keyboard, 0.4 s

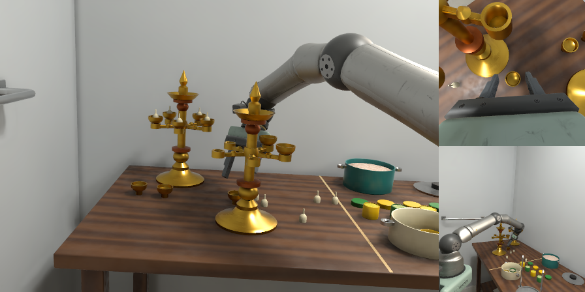R 62 301 984, -27 87 -42, -84 0 55, 58. Base. Camera 376, 1 23 97, 100 -5 0

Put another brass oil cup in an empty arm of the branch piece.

> f3
